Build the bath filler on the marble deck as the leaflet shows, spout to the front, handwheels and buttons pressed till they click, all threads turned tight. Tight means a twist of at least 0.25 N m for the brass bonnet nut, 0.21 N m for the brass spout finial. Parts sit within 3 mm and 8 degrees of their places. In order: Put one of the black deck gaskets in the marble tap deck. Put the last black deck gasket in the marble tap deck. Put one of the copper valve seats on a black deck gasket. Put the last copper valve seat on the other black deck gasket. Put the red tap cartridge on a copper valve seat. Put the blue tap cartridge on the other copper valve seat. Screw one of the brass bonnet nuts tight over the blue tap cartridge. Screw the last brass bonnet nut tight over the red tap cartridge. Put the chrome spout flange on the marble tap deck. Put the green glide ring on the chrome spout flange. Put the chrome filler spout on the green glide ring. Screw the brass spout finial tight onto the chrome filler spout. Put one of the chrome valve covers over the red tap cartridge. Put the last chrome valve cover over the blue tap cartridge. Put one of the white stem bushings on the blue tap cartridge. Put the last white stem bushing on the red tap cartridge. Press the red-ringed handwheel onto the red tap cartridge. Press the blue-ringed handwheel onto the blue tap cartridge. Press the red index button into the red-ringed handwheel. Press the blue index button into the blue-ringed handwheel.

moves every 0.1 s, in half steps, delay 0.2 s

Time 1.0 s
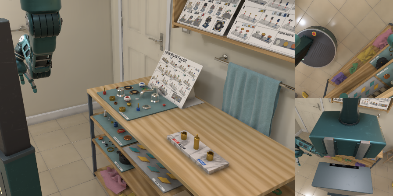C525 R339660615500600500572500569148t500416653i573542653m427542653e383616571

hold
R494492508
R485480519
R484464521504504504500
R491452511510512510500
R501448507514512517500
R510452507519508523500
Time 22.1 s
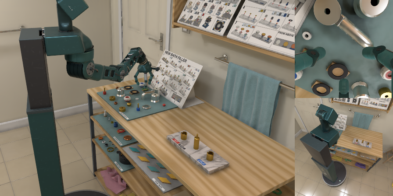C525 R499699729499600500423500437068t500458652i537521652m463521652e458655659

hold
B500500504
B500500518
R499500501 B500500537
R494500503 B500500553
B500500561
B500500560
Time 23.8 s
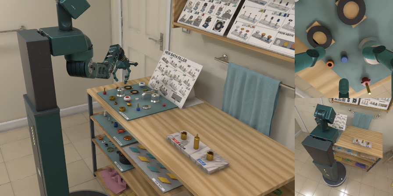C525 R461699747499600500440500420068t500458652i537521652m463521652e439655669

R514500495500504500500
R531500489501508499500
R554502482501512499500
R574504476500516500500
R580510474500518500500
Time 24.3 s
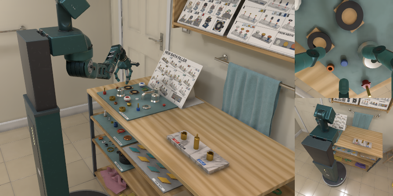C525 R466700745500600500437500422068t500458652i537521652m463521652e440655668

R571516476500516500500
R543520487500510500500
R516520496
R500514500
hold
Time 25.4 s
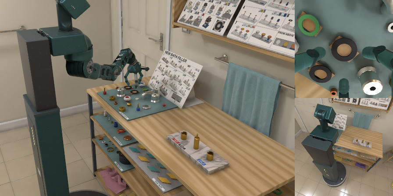C525 R481705740500600500427500432068t500458652i537521652m463521652e448656666

R499546499
R500534500
R500524500
R500516500
hold
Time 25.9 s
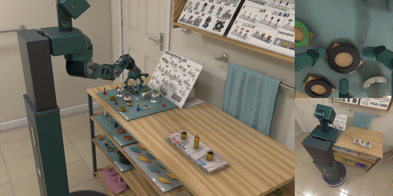C525 R481716740500600500422500438068t500458652i537521652m463521652e447656666

hold
Rt500503500i498499500m502499500
Rt500508500i493496500m507496500
Rt500512500i490494500m510494500
Rt500512500i490494500m510494500
Rt500498499i490494500m510494500
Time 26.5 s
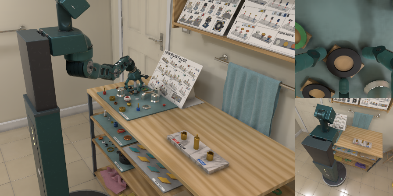C525 R481718740500600500422500437064t500461652i535520652m465520652e447656666

Rt500503498i498499499m501499499
R499504499
Ri500500499
hold
hold
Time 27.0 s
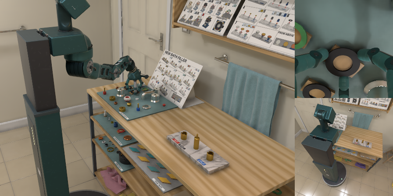C525 R481718740500600500422500437054t500463652i530517652m470517652e447656666

R499494499
R499486499
R500470500500498500500
R500452500500496500500
R500432500500492500500t500502500i498498499m502498500
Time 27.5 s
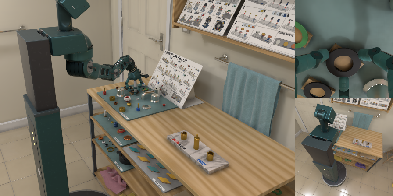C525 R481716740500600500422500437054t500464652i531518652m470518652e447656666

R501418499500490500500
R504414496500490500500
R509420492500492500500
R510444488
R512470489
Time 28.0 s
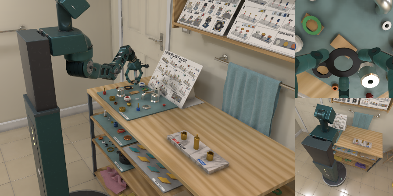C525 R482697740501600500427501432054t500464652i530517652m470517652e448655666

R506490494
R501496499499500501500
hold
hold
hold
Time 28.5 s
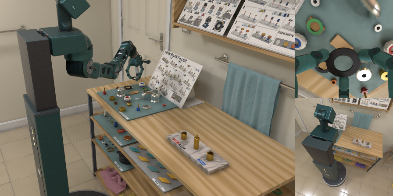C525 R483691738500600500428500431054t500464652i530517652m470517652e450654666

B500500496
B500500489
B500500480
R501500499 B500500471
R503500497 B500500463
B500500456
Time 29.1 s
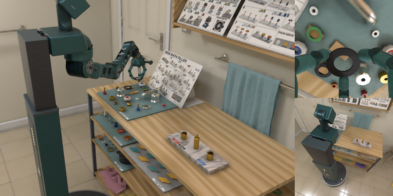C525 R489691735500600500425500434054t500464652i530517652m470517652e452654665

B500500450
R501500499 B500500443
B500500436
B500500430
R501500499 B500500426
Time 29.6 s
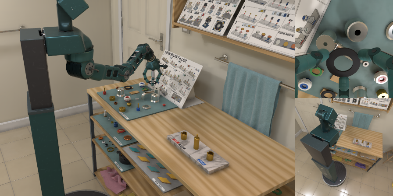C525 R515691718500600500415500448054t500464652i530517652m470517652e465654657

B500500422
B500500419
B500500416
B500500413
R501498499 B500500411
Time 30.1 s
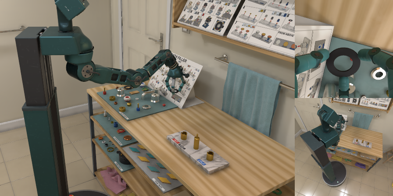C525 R548692683500600500404500473054t500464652i530517652m470517652e483654638

B500500412
B500500413
B500500414
B500500416
B500500419
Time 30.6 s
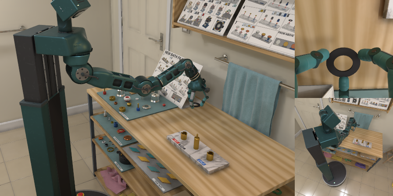C525 R573691634500600500400500504054t500464652i530517652m470517652e497654611

B500500423
R499500501 B500500427
B500500432
B500500438
B500500444
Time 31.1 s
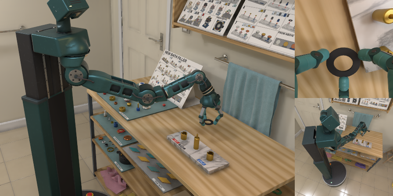C525 R581691585500600500405500532054t500464652i530517652m470517652e502654585

B500500451
R500500503 B500500458
B500500467
B500500475
B500500483
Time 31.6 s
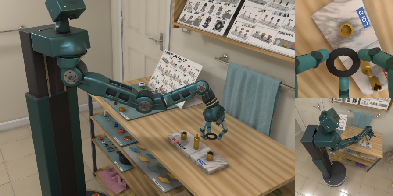C525 R579691554500600500413500549054t500464652i530517652m470517652e501654566

R500500503 B500500491
hold
hold
R500502500
R500512497500498500500
R499524493500494500500
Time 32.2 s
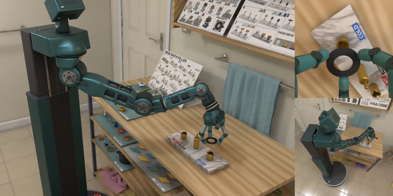C525 R577691547500600500415500552054t500464652i530517652m470517652e500654561

R499538490500490500500
R499546490500488500500
R497540491500490500500
R499526493500494500500
hold
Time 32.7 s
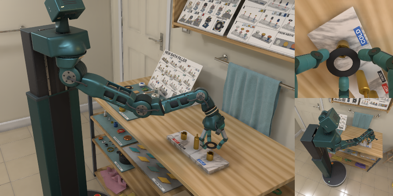C525 R577698546500600500412500547054t500464652i530517652m470517652e498657560

R499502499
hold
hold
R503510503
R503520506
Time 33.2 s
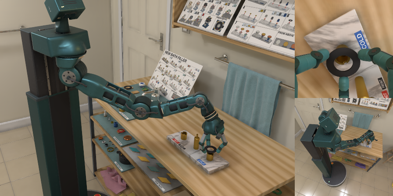C525 R577702545500600500411500545054t500464652i530517652m470517652e497659559

R503522506
R500518503
R500510500
hold
hold
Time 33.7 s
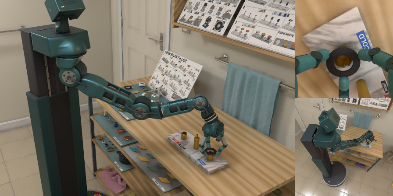C525 R577706546500600500411500545054t500464652i530517652m470517652e497659560

hold
R500508500
R500514500
R500518500
R500518500
R500522500
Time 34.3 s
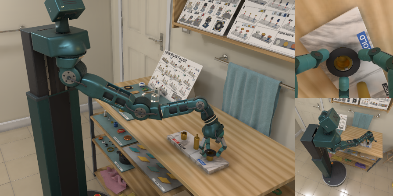C525 R577708545500600500411500545054t500464652i530517652m470517652e497660560

R500522500
R500518500
R500514500t500502500i499499500
Rt500501500i499500500m501500500
Rt500499500i501500500m499500500
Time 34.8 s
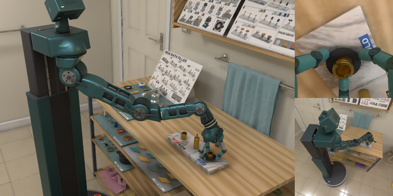C525 R577713545500600500411500545054t500464652i530518652m470518652e496661560

Rt500499500m499501500
Rt500498500i502501500m498501500
Rt500497500i502501500m498501500
Rt500496500i504502500m495503500
Ri504502500
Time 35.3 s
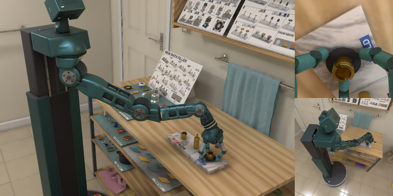C525 R577714546500600500411500545057t500462653i532518652m468518653e496661560

hold
hold
hold
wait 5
R500482500
R500462500
